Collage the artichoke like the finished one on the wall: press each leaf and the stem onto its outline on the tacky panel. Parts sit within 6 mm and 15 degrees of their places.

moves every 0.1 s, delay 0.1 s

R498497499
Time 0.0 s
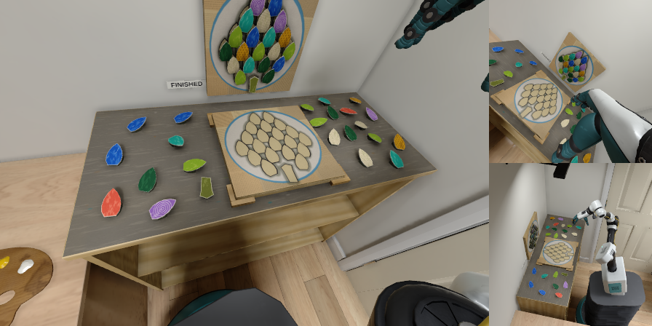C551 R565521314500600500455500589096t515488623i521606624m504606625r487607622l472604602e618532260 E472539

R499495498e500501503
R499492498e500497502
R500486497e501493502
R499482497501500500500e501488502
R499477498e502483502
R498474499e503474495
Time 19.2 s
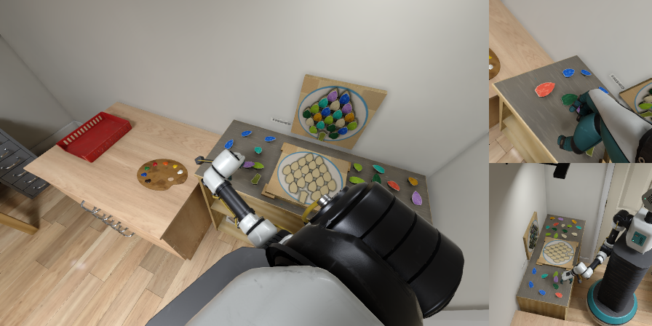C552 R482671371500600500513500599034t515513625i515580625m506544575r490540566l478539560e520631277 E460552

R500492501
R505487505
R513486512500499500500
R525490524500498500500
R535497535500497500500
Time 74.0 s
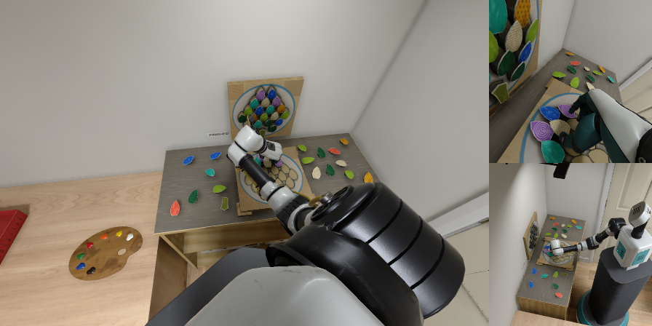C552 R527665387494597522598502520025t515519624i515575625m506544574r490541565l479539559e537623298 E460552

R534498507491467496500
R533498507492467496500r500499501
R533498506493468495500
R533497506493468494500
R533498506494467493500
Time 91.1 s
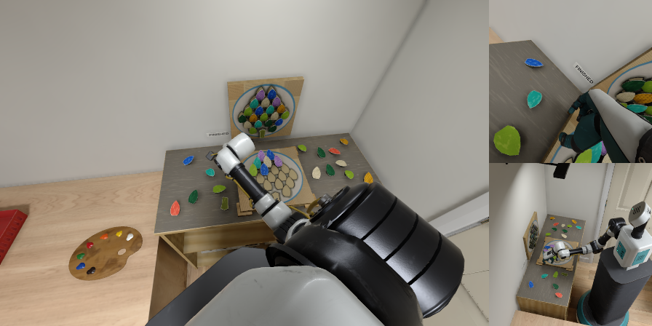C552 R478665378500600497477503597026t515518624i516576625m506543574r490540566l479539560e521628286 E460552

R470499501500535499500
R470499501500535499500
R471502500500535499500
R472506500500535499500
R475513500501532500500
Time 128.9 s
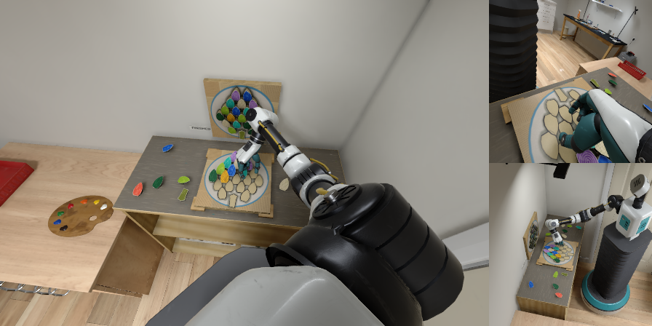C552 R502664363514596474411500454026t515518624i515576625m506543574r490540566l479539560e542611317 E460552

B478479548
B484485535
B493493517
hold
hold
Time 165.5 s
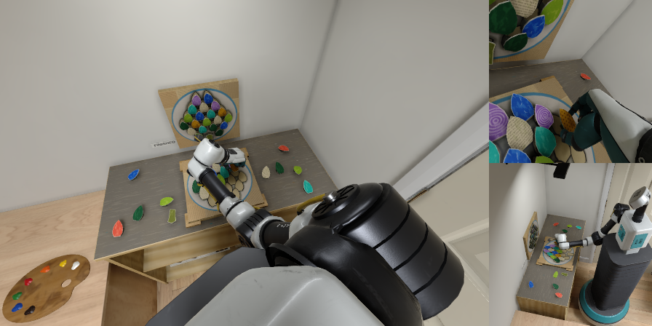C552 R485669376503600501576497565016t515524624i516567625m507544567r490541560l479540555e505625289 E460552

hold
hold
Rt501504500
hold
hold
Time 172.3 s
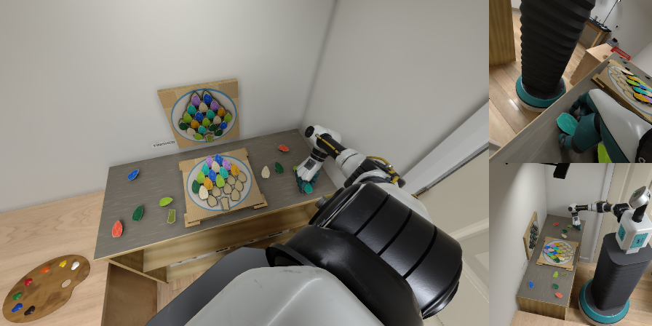C552 R564682357513598485418502443029t515516624i515577625m507544574r490540566l478539559e572599310 E460552

Rt500506500i500496500
hold
Ri500496500
R500499499t500505500i500496500
Rt500504500i500496500
Ri500495500
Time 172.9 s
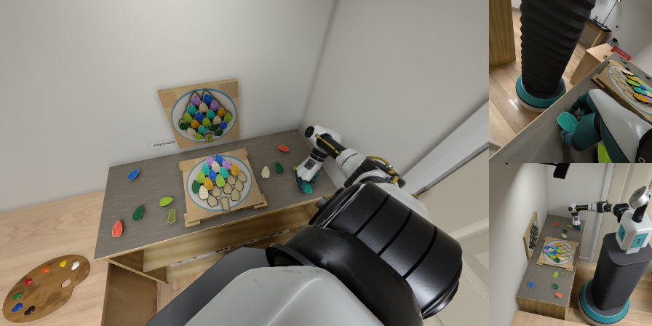C552 R564682357513598485418502443021t515523624i515574625m507544574r490540566l478539559e572599310 E460552

Ri500498500
Rt500504499i500496499m500500499r500500499
R499498499i501495499m500500497r500500497l501500498
R499490499t501505499i501494499
R498479499m500500497r500500497l501500497
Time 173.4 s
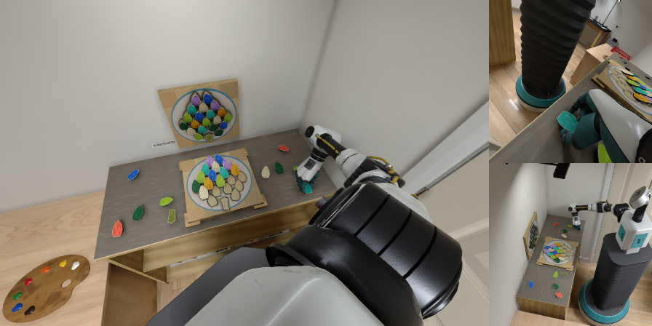C552 R564681357513598485418502443018t515525624i515573625m507544572r490540564l479539558e573598310 E460552

R492466499t500503500i500496500m500500497r500500497
R482460498m500500497r500501498l500501498
R465464496
R450475495t500505499i500496499r499501499
R440487494
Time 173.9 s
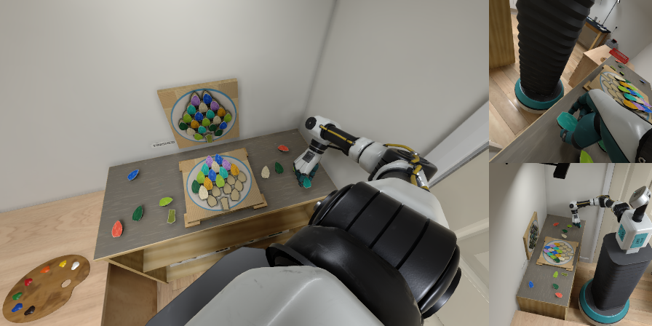C552 R555667356513598486418503443017t515525625i515572625m507544568r491541561l479540555e582587309 E460552

R437495496
R435498495500501501500
R436499496
R437498495
R437499495
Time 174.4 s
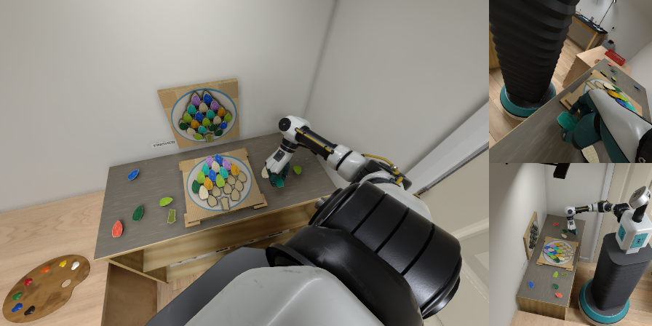C552 R525665354513598485417502444016t515526624i515571625m507544568r490541561l479540555e568604308 E460552

R436498495
R436499495
R436499495
R436499495
R437500495
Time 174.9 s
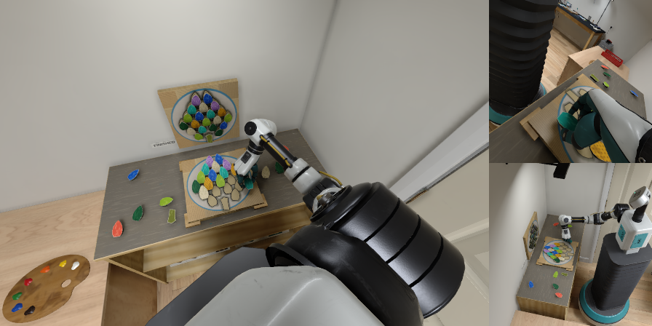C552 R494665352512598485417502444016t515527624i515571625m507544568r490541561l479540555e541618306 E460552

R438501495501501500500
R445504495
R455506496
R471507497
R485505498
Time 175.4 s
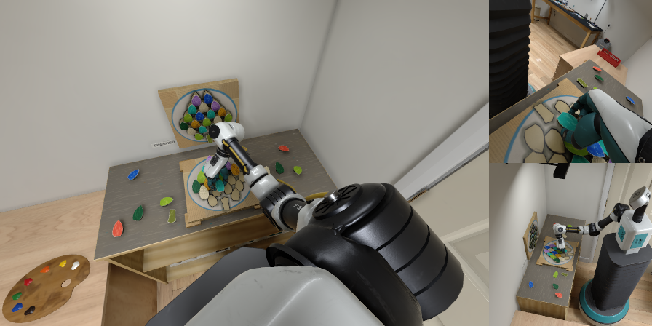C552 R469668351513598485417502444015t515527624i515571625m507544568r490541561l479540555e516620304 E460552

R496502499i501496500
R500500499500500500500
hold
hold
hold
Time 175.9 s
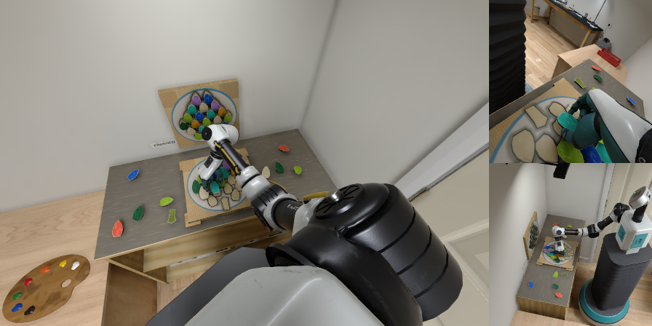C552 R466669351513598485417502444015t515527624i515570625m507544568r490541561l479540555e515619304 E460552

R500506499501501500500
R502513499501502500500
R502517499
R501514499
R500508499
hold
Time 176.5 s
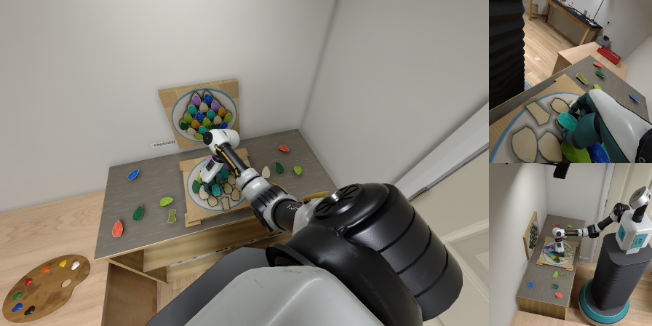C552 R467676351512598486416503446015t515527624i515570625m507544568r490541561l479540555e515620304 E460552

R500499499500500500500
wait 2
R500498498t500502500i500498500
R500497498t500499500i500499500
R500494498t500498500i500502500
R501491498t500496500i500504500
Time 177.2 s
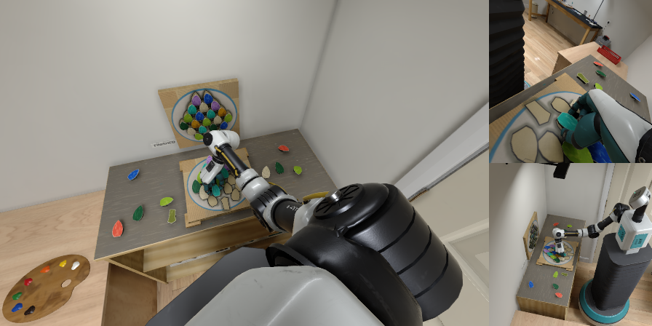C552 R467676351512598485416503446016t515526624i515570626m507544568r490541561l479540555e515620304 E460552

R501487498t500493500i500506500m500500502r500500501l500500501
R502485499i500504500m500500504r500500502l500499502
R507481502501501500500i500501500m500500504r500500503l500499503
R515479506501503501500m500500503
R530481513503506502500m499500502r500500502
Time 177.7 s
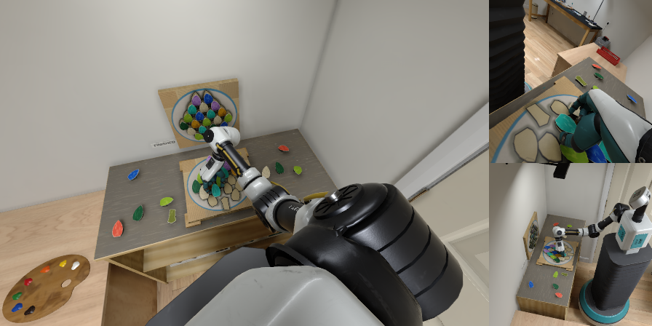C552 R469669351512598486415503447025t515519624i515576626m507544572r490541563l478539558e520620304 E460552

R543487519503508502500r500500502l501500502
R552493523504510502500m500500501
R554496524505510503500
R555498524506510503500r500500501
R556499525506510502500
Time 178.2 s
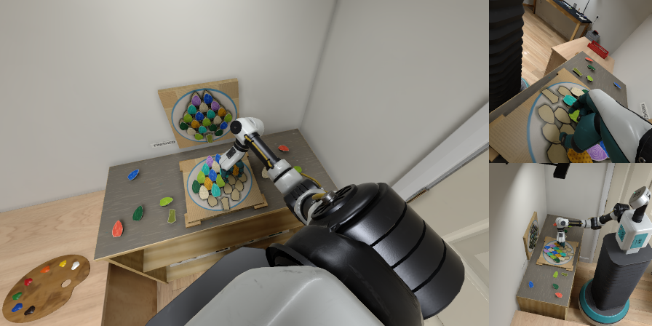C552 R490665361507599491409503459025t515519624i515575626m506544574r490541566l479539560e546615308 E460552

R555502525505510502500
R553506524505510502500
R547513521505509501500
R539518517504508501500
R525518511503505501500
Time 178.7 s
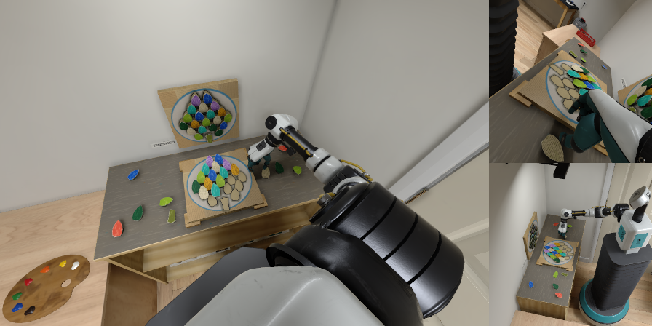C552 R515669373503600499403503475025t515519624i515575626m506544574r490541566l479539560e564605310 E460552

R512515506
R502508501
hold
hold
hold
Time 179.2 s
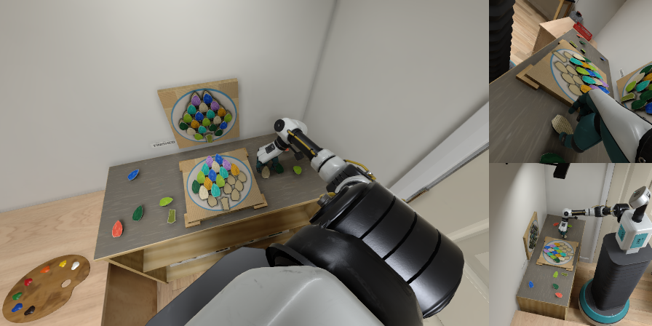C552 R520674376502600501402502478025t515519624i515575626m506544574r490541566l479539560e564605310 E460552

R500507498500501499500t501497500i500502500
R500515498
R499518498t500498500
R499514499
R499508499
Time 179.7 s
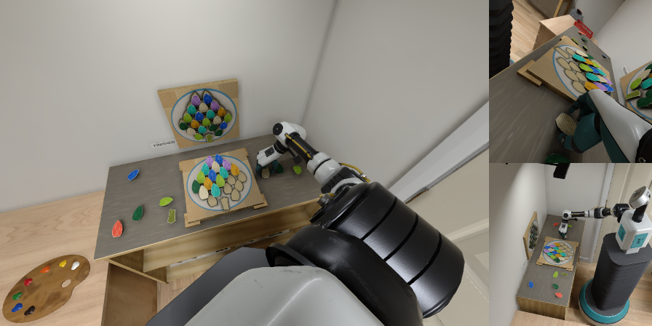C552 R520681376503600501402503479029t515516624i515577626m506544574r490541566l479539560e560608310 E460552

hold
hold
hold
Rt500505500i500495500
hold
Rt500505500
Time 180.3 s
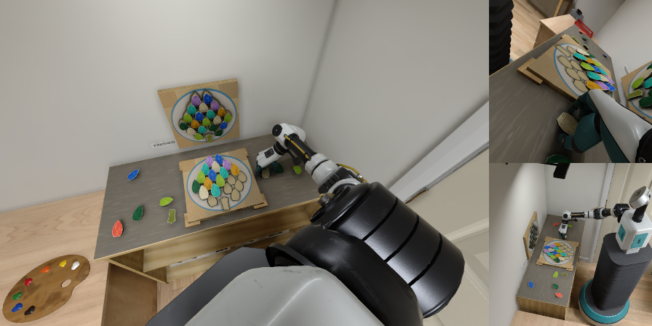C552 R520681376502600501402502479026t515519624i515575626m506544574r490541566l479539560e559608310 E460552

Rt500504500i500494500
Rt500504500
Rt500499500i500498500
Rt500504499i500494498m500500499r500500499l500500499
Rm500500497r500500497l500500497
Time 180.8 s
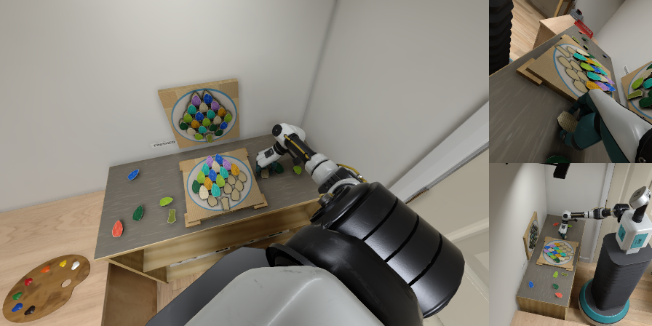C552 R520681376502600501402502479021t515522624i515573626m507544574r490541566l479539560e559608310 E460552

R501495499t500505499i500494499
R500485499i501495500m500500497r500500497
R495472498500499500500m500500497r500500497l501501498
R487462495500497500500m500500497l501501498
R473462490500493500500
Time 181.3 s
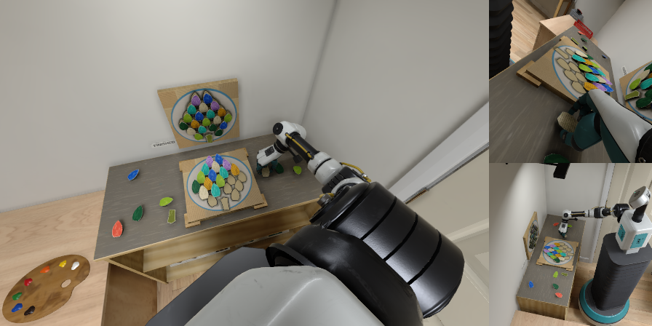C552 R519675375503600501402503478018t515523624i515570625m507544569r490540562l479540556e563606310 E460552

R455470486500488500500t500505499r500501498l500500499
R441483482500484500500
R435493481500482500500
R438501482500483500500
R445505484499485500500
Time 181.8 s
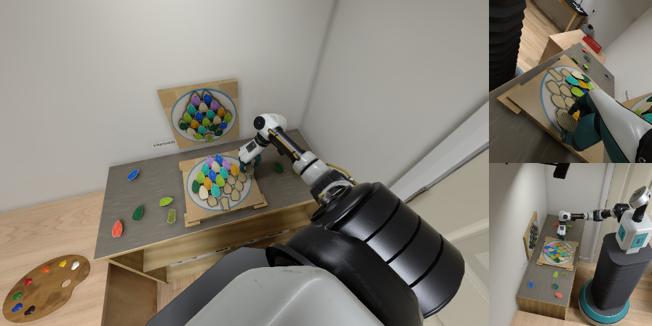C552 R495666368502600502410503457017t515524624i515570625m507544568r490541560l479540555e545614310 E460552

R460507488500489500500
R477506492500494500500
R492504496
R499501498500499500500
Rt501503500i500495499m500500499
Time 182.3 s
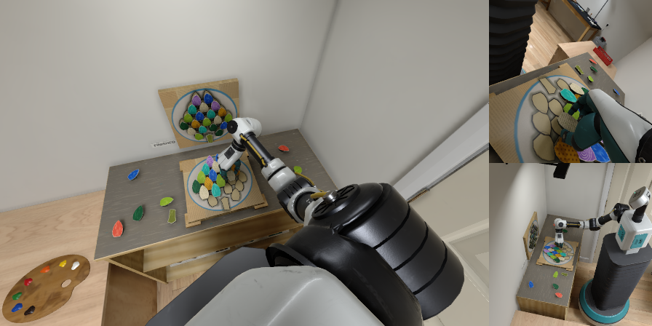C552 R482669365502600501416503445017t515525624i515570625m507544568r490541560l479540555e532617309 E460552

hold
hold
R499506499500501500500
R500514499500502500500t501505499
R500517499
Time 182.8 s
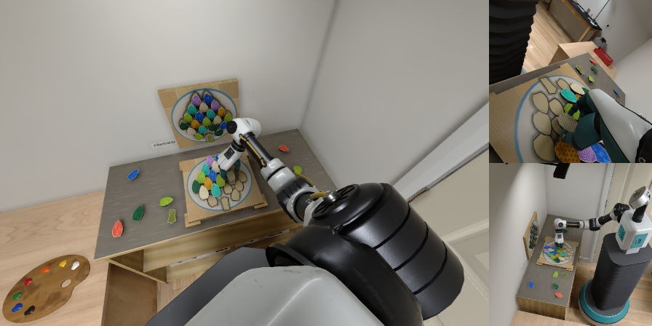C552 R482671365502600501416502445016t515525624i515569625m507544567r490541560l479540555e531618308 E460552

R501514499
R500508499
hold
hold
hold
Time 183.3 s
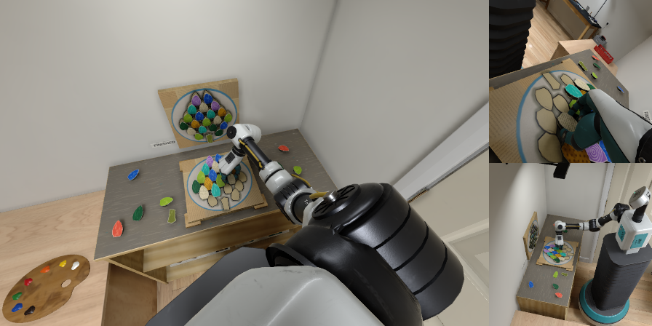C552 R482676365502600501416502446015t516525624i515568625m507544567r490541560l479540555e530618308 E460552

Rt500502500i500498500
R500497499t500499500i500500501
R500494498t500498500i500502500
R501491498t500496500i500504500
R501488498t500496500i500504499
R502485499i500504500
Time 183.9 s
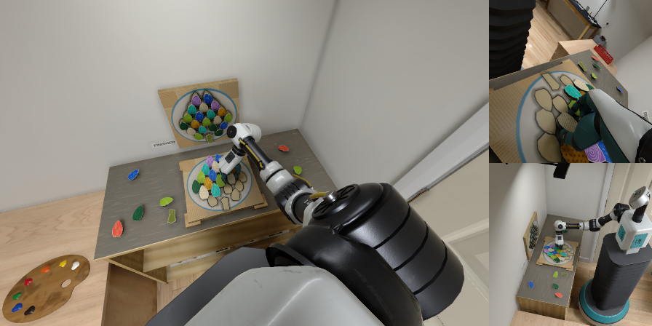C552 R482674364502600501416503446020t515522624i515572625m507544567r490541560l479540555e532618308 E460552

R509481501501500500500t500497500m500500504r500500502l500500502
R520479505502499501500i500502500m500500505r500498503l500499503
R538482511503497502500m500500505r500498503
R554487517504496503500m500500504r500499503l501499503
R566493520505496504500
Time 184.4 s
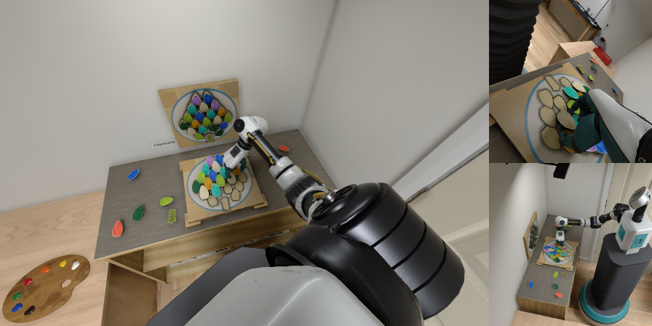C552 R492666368501600504417503444025t515519624i515575625m507543572r490539563l478539557e546613311 E460552

R570497521506495504500r500500502
R571501521506495504500r500500502
R568505520506495504500
R561512518505496504500r500501501
R551518515504497503500
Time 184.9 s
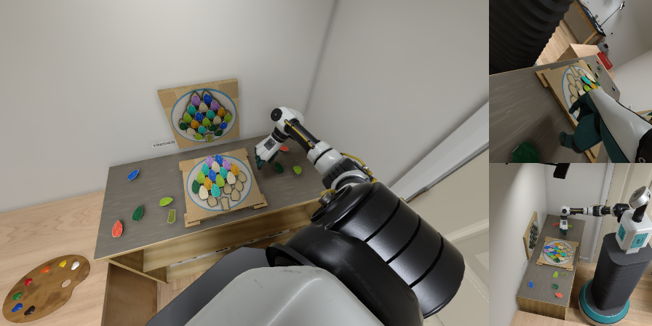C552 R525667378493599514422503438025t515519624i515575625m507543574r490540566l479539559e564601315 E460552

R531518510503498502500
R515515504
R503508500
hold
hold
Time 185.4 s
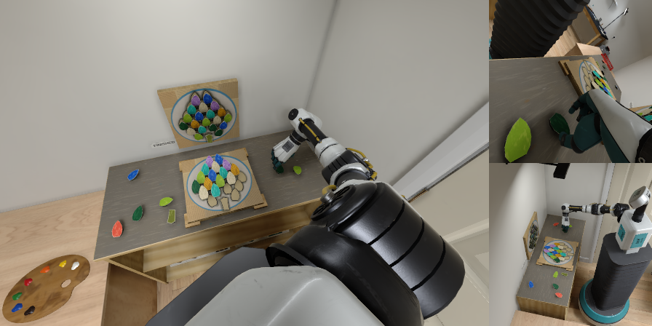C552 R536675382490598516423503436025t515519624i515575625m507543574r490540566l479539559e560600317 E460552

hold
hold
R500506498500503500500t500497500i500502500
R500514498500505500500
R500517498500505500500
R500514498
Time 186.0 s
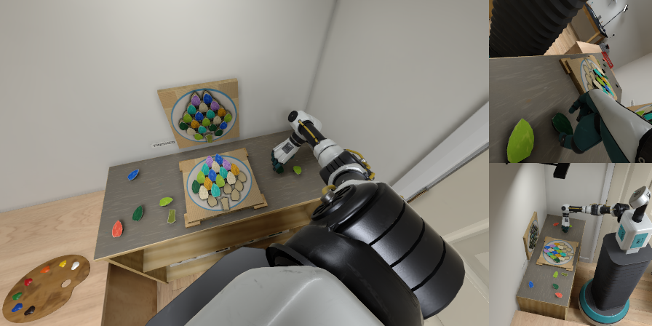C552 R536678382490598517420502440028t515517624i515577625m507543574r490540566l479539559e558602318 E460552

R499508498
hold
hold
hold
Rt500505500i500496500
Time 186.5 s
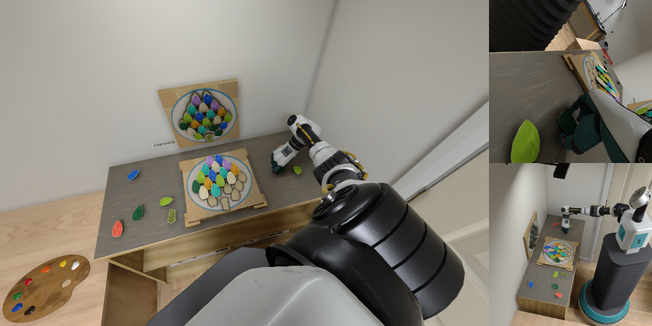C552 R536681382490598517420502440029t515516624i515577625m507543574r490540566l479539559e555602319 E460552

hold
hold
Rt499503500i500496500
Rt499503500i500496500
Ri500496500
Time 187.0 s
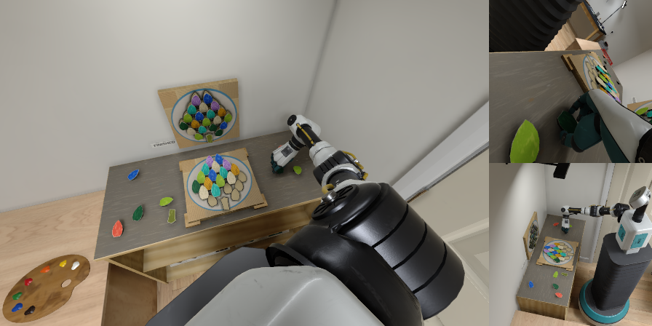C552 R536681382490598517420502440022t515522624i514575625m507543574r490540566l479539559e556602319 E460552

Rt500503500i500495500
hold
Ri501495500
Ri501497500
Rt500503499i501494499m500500497r500500497l500501498
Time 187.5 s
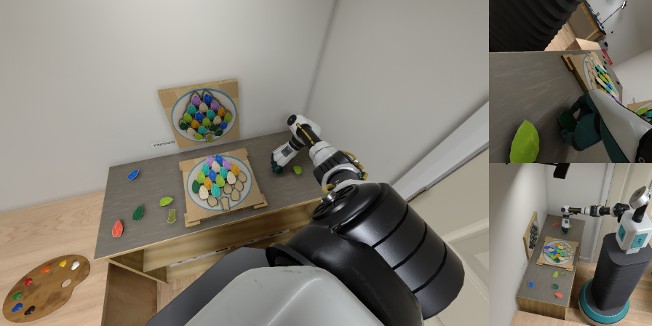C552 R536681382490598517420502440019t515524624i514573626m507543574r490540566l479539559e556602319 E460552

hold
R501494499t501504500i501494499m500500497r500500497l500500497
R501485499m500500497r500500497l500500498
R496472497m500500497l500500498
R488462493t500505499r500501498l500501498
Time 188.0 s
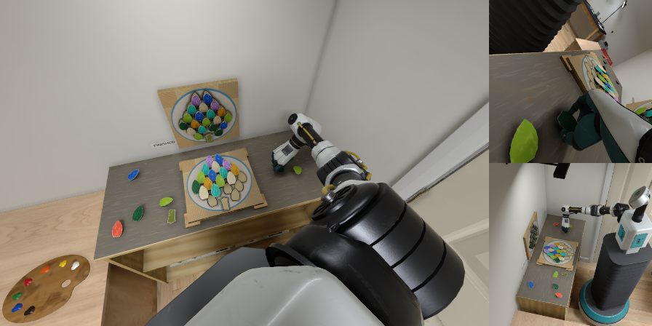C552 R536677382491598517420503441018t515524624i515571625m507543569r490540561l479539556e560601316 E460552

R475462486500501500500t500504499
R460470478500502500500
R447482472
R441491469500502501500
R438497469500503501500
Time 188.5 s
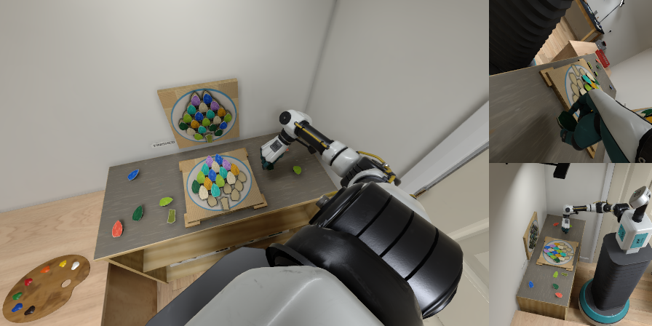C552 R517665372492598517418503442017t515525624i515571625m507543568r490541560l478540554e570601310 E460552

R438499469
R439499470500503500500
R440500470
R444503472500503500500
R451506475
